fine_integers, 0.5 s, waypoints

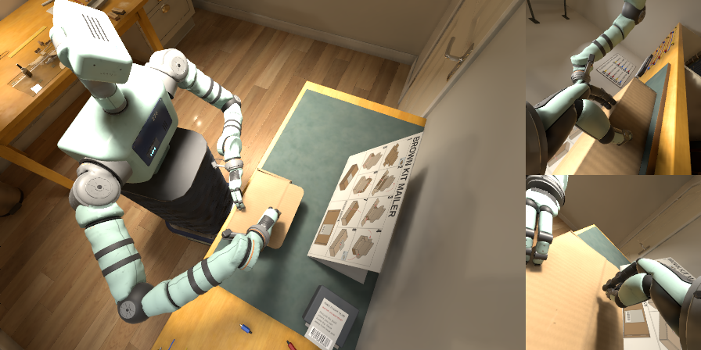R 520 -135 966, 8 25 -97, 32 91 26, 0, tips 12 40 100, 20 44 106, 3 39 104. L 393 -94 912, 38 -51 -77, -31 72 -63, 53, tips 13 -8 104, 18 -73 105, 3 -74 104. Base. Camera 601 -324 1734, -18 38 -91, 96 28 -7
52032,-13545,96551,5152,30350,4046,0,1232,4004,10043,2008,4363,10604,313,3859,10412,39268,-9365,91207,-6220,26591,-8992,5278,1281,-796,10424,1752,-7279,10490,331,-7389,10430,0,0,0

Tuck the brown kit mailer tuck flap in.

56767,-11762,93749,5202,30295,4039,0,1083,3709,10165,2058,4391,10611,287,4057,10512,39557,-9378,90645,-6258,26718,-8802,3786,1279,-819,10421,1764,-6898,10539,381,-6803,10642,7,-12,-1
